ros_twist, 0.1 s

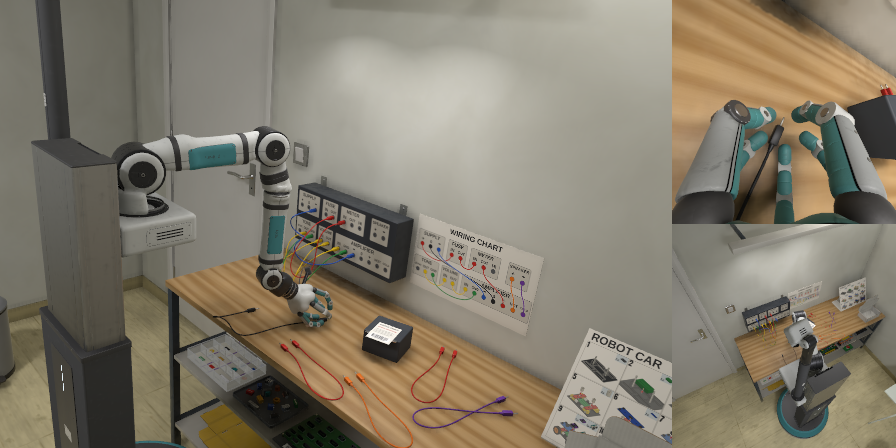R 605 -160 791, 72 -26 -64, -51 -83 -24, 41, tips 0 -29 147, 27 -9 147, 17 23 147, -16 24 146, -28 -10 146. Base. Camera -532 -1284 1688, 68 65 -34, 72 -69 9

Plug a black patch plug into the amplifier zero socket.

twist: {linear: {x: 0.002, y: 0.003, z: -0.011}, angular: {x: -0.02, y: 0.02, z: -0.02}}
gripper: {position: 0.042}
thumb: {thumb_x: 0.000, thumb_y: 0.000, thumb_z: 0.000}
index: {index_x: 0.000, index_y: 0.000, index_z: 0.000}
middle: {middle_x: 0.000, middle_y: 0.000, middle_z: 0.000}
ring: {ring_x: 0.000, ring_y: 0.000, ring_z: 0.000}
little: {little_x: 0.000, little_y: 0.000, little_z: 0.000}
cmd_vel: {linear: {x: 0.000, y: 0.000}, angular: {z: 0.00}}
